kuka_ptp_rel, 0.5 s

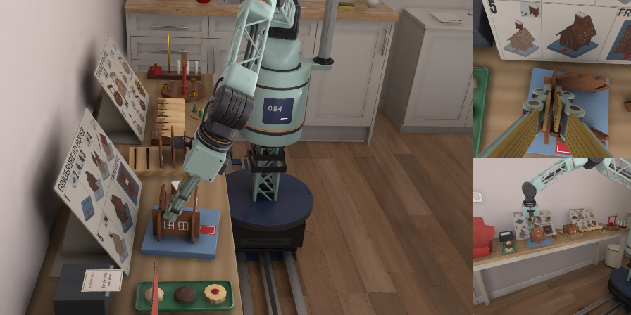R joints 17 62 58 -28 59 95, 989 -440 107, -6 -40 -91, -99 14 0, 4. Torso joints 95. Base. Camera 2137 -440 944, -86 12 -50, 10 99 6

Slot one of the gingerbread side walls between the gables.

PTP_REL {A1 -0.04, A2 0.30, A3 0.20, A4 -0.14, A5 -0.43, A6 0.31}
GRIP(0.0)
